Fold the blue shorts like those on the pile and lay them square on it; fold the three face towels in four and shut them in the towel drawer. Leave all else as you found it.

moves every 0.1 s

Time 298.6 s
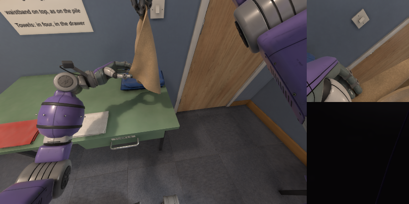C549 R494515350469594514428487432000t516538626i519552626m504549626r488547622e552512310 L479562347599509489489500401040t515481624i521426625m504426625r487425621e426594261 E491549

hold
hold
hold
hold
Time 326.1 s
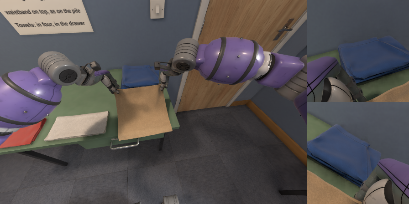C549 R511588354487599496485503599000t515538626i519551626m504549626r488547622e591540300 L458586346540591503514497401000t515463626i521448626m505449627r487453622e397565264 E491549

R498508517 L497508516502500500500
R498506512502500500500 L499505511502500500500
L499503506
R500500502
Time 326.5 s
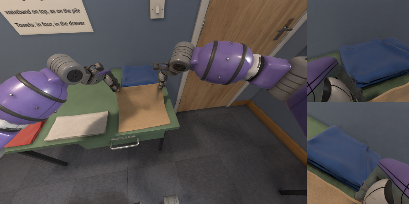C549 R511590359487599498485500599000t515538626i519551626m504549626r488547622e589541302 L457588351540591505515499401000t515463626i521448626m505449627r487453622e398566265 E491549

hold
R500500500
hold
hold
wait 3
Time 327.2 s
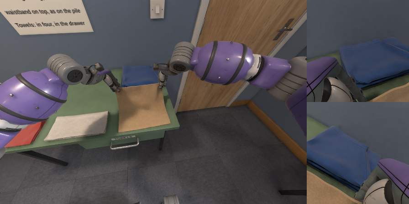C549 R511590359487599498485500599000t515538626i519551626m504549626r488547622e589541302 L457588351540591506515500401000t515463626i521448626m505449627r487453622e398566265 E491549

hold
hold
hold
hold
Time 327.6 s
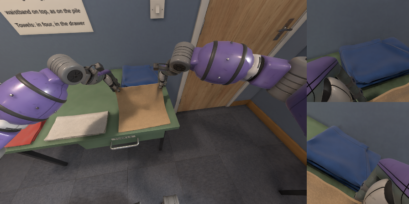C549 R511590359487599498485500599000t515538626i519551626m504549626r488547622e589541302 L457588351540591506515500401000t515463626i521448626m505449627r487453622e398566265 E491549

hold
hold
hold
hold
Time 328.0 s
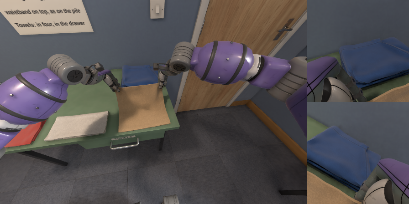C549 R511590359487599498485500599000t515538626i519551626m504549626r488547622e589541302 L457588351540591506515500401000t515463626i521448626m505449627r487453622e398566265 E491549

hold
hold
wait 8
R501502496502500501500 L501502496503500501500
R502504492505500501500 L502504491505500502500
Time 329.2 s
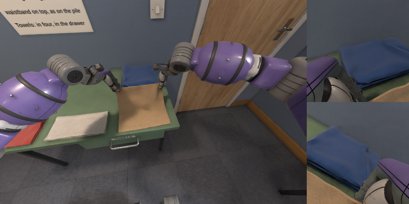C549 R511590359486599499485499599000t515538626i519551626m504549626r488547622e590542301 L458589351540591507515501401000t515463626i521448626m505449627r487453622e398566264 E491549

R503506487507500501500 L503506485507500503500
R503508483509500501500e512506491 L504507482509500503500
R503510482510500502500e513507490 L504509481510500503500
R503510482510500502500 L504510480509500503500
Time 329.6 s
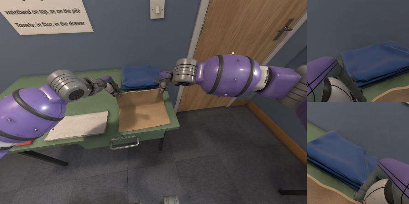C549 R512594353484598512486485598000t515538626i519551626m504549626r488547622e595544297 L459592344536592519514515402000t515463626i521448626m505449627r487453622e395570257 E491549

R503510482509500502500 L504511480509499503500
R503510483509500501500 L503510482509499503500
R503512483509500501500 L503511481509500502500
R503512483509500502500 L503511481508500502500
